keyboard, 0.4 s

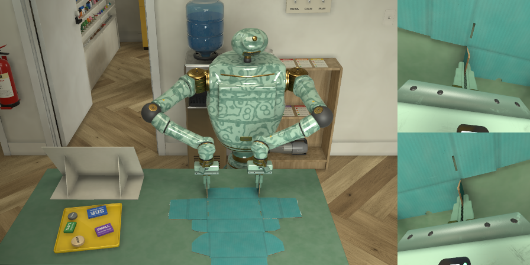R 8 1176 1573, 0 100 -7, -100 0 1, 2. L 249 1176 1570, -2 100 -6, -100 -2 1, 2. Base. Camera 2002, -1 49 87, 100 3 0

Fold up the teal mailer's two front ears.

R> d56 w39 e1 x2 L> d55 w35 e1 x2
